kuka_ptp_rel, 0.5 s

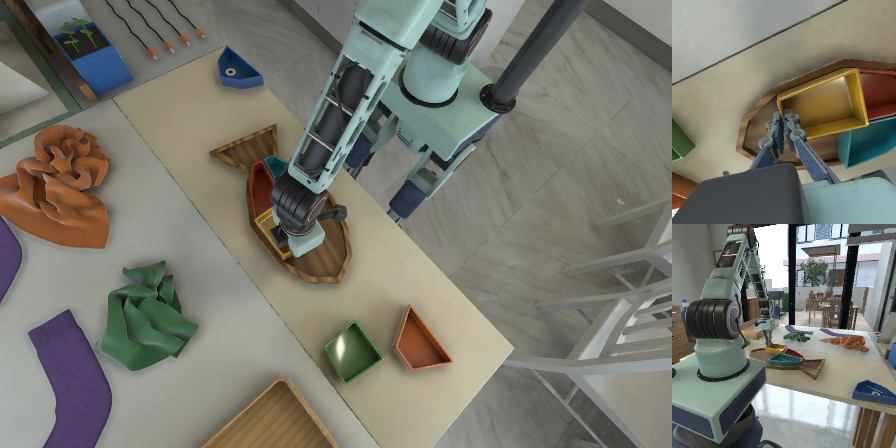R joints -14 40 -2 104 -1 36 21, 510 95 855, 0 -4 -100, -13 -99 4, 4. Torso joints 372. Base. Camera 652 284 1576, -32 -23 -92, -76 65 10

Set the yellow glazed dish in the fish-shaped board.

PTP_REL {A1 0.17, A2 1.38, A3 0.00, A4 -0.07, A5 0.04, A6 -1.30, A7 -0.16}
GRIP(0.0)
